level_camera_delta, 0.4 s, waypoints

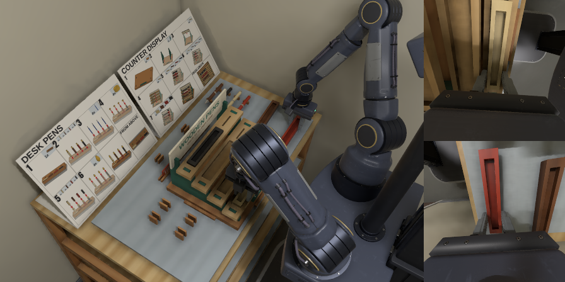R 317 1200 1010, 0 100 0, -84 0 54, 30. L 105 1150 681, 0 100 0, 84 0 -54, 34. Base. Camera 2058, 0 79 61, 100 -1 0

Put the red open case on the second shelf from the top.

R500494500500500500470 L500494500500500500500 B500500500
